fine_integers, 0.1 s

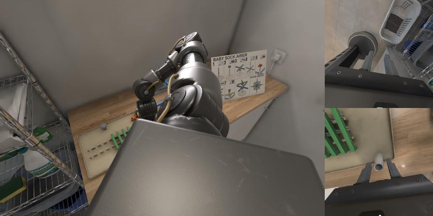R 251 -470 979, 0 1 -100, -67 -74 -1, 44. L 372 189 1024, 0 0 -100, 87 -50 0, 32. Head -74 46. Camera 72 -78 1625, 19 -67 -72, -96 -28 0
25127,-46953,97866,-29241,11298,8,4402,37178,18898,102446,-27170,-15729,19,3173,-12912,8006

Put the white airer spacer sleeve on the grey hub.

25144,-46953,97863,-29234,11299,0,402,37171,18893,102448,-27164,-15737,19,3173,-12899,8007
